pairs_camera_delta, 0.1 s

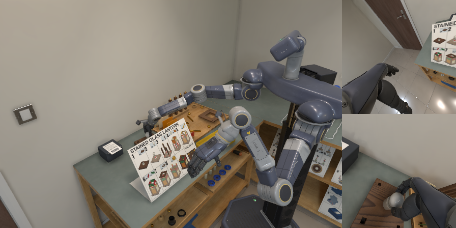R -154 139 1526, 5 87 50, -47 -42 78, 37, tips 15 20 125, 24 72 126, 6 72 125, -10 43 56, -22 42 51. L 129 203 847, 5 87 50, 96 -17 20, 96, tips 15 12 123, 21 -106 124, 4 -106 125, -13 -107 122, -28 -104 102. Base. Camera 963, -4 -87 -49

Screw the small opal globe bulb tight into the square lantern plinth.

R: position x=+0 y=+0 z=+0 rotation rx=-0.4 ry=-6.9 rz=-4.0 grip=+3 thumb thumb_x=-1 thumb_y=-2 thumb_z=+0 index index_x=+0 index_y=+2 index_z=+0 middle middle_x=+0 middle_y=+2 middle_z=+0 ring ring_x=+0 ring_y=+0 ring_z=+0 little little_x=+1 little_y=-1 little_z=+1 | L: position x=+0 y=+0 z=+0 | base forward=+0 left=+0 turn_left=+0.0
